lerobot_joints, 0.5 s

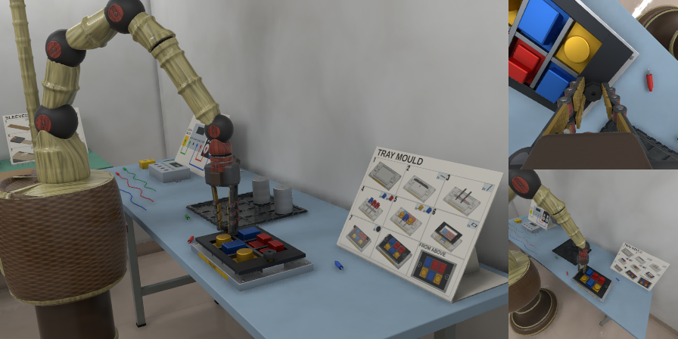R joints 39 18 39 91 -1 32 97, 444 -344 869, -1 0 -100, -70 71 0, 30. Torso joints 252. Base. Camera -11 -1777 1376, 35 91 -23, 92 -37 -7
{"j1.pos": 39.4, "j2.pos": 18.4, "j3.pos": 39.4, "j4.pos": 90.6, "j5.pos": -0.9, "j6.pos": 31.6, "j7.pos": 96.6, "grip.pos": 23, "t1.pos": 251.8, "forward.pos": 0.0, "left.pos": 0.0, "turn_left.pos": 0.0}

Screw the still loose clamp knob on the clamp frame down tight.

{"j1.pos": 39.0, "j2.pos": 18.0, "j3.pos": 39.9, "j4.pos": 90.5, "j5.pos": -1.6, "j6.pos": 31.6, "j7.pos": 155.1, "grip.pos": 15, "t1.pos": 251.8, "forward.pos": 0.1, "left.pos": 0.0, "turn_left.pos": 0.0}
